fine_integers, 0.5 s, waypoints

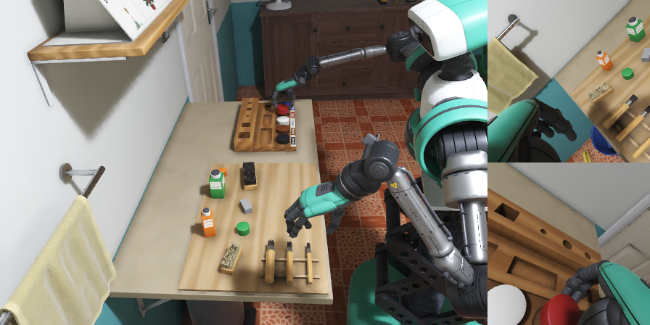R 578 -480 64, 10 -1 -100, 99 -9 10, 45, tips 14 16 124, 24 76 125, 7 76 125, -10 43 56, -22 42 51. L 334 418 263, 0 -1 -100, -100 2 0, 41, tips 16 -22 124, 21 -67 125, 4 -90 125, -12 -91 122, -27 -92 108. Base. Camera 286 1014 857, 26 -77 -58, -96 -26 -8
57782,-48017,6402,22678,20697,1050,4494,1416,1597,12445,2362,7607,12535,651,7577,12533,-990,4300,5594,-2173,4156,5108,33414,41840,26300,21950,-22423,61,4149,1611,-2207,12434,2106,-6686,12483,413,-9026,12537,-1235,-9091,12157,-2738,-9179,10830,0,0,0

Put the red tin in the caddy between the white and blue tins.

57667,-47958,5916,22663,20661,1034,3041,1616,3197,12245,2362,6806,12435,639,6849,12369,-1001,4326,5573,-2135,4157,5109,33390,41877,26315,21950,-22423,67,4117,1603,-2192,12435,2107,-6672,12479,414,-9013,12536,-1241,-9124,12160,-2728,-9214,10847,5,4,2
